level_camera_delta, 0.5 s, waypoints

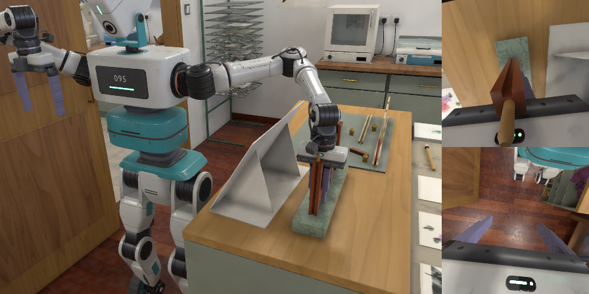R -541 335 1028, 0 100 0, 90 0 -43, 128. L 268 592 904, 0 100 0, -89 0 45, 22. Base. Camera 663, -1 42 91, 100 3 0

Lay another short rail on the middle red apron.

R500500500 L503404501500500500520
